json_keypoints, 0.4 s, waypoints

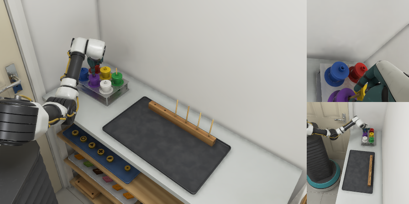R 664 -153 990, 5 4 -100, 93 37 6, 7, tips 15 32 124, 16 62 125, 7 45 70, -10 39 63, -22 38 56. Base. Camera -409 -551 1815, 74 6 -67, 13 -99 5
{"arm": {"points": [658.7, -158.5, 1109.4, 652.0, -158.1, 988.9, 676.9, -148.2, 990.5], "thumb": [15.0, 31.5, 124.5], "index": [15.6, 61.6, 125.2], "middle": [6.6, 45.1, 70.1], "ring": [-10.1, 39.4, 62.7], "little": [-21.5, 38.3, 56.4]}, "base": [0.0, 0.0, 0.000]}

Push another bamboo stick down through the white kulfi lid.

{"arm": {"points": [650.6, -196.3, 1155.4, 638.0, -199.9, 1035.4, 664.1, -192.1, 1035.5], "thumb": [15.1, 31.9, 124.6], "index": [15.5, 61.9, 125.2], "middle": [6.6, 44.7, 72.9], "ring": [-10.1, 39.3, 65.0], "little": [-20.5, 38.7, 58.1]}, "base": [-0.2, -0.2, 0.000]}
